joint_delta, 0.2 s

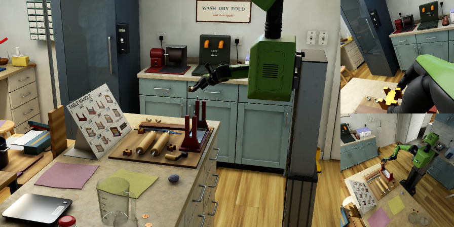R joints -21 65 134 -79 143, 451 -405 272, 74 9 -66, 13 -99 1, 14, tips 14 26 124, 15 66 125, 7 45 63, -10 43 56. Torso joints 863. Base. Camera -11 1657 889, 26 -90 -34, -96 -27 -1

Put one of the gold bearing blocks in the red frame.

R506492499498490486t502518495i503483495m500500500r500499500 B500500463
